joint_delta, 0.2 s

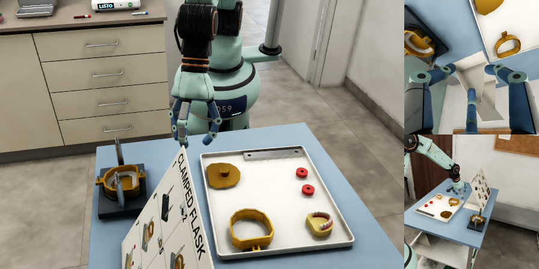R joints 23 16 107 5 27 -56, 509 -216 200, 38 -17 -91, 82 52 25, 60, tips 0 -41 147, 31 18 146, -32 18 146. Torso joints 287. Base. Camera 1155 -324 693, -79 17 -59, 21 98 -1

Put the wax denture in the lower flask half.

R439524496498479552504t500501500i503502501m497502501 B500500500
